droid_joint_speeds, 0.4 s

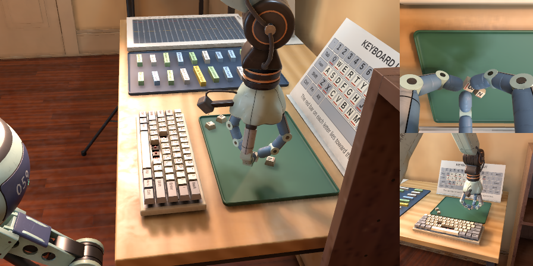R joints 7 30 100 2 40 -72, 480 -62 44, 0 0 -100, 44 90 0, 14, tips 0 -14 131, 14 6 133, -14 7 132. Torso joints 211. Base. Camera 325 -637 480, 8 83 -55, 100 -9 1

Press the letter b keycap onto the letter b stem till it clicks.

[-0.14, -0.53, 0.85, -0.02, -0.33, 1.48, 1.00, 0.000, 0.000, 0.000, 0.000, 0.000, 0.000, 0.000, 0.000, 0.000, 0.000, 0.000, 0.000, 0.000]
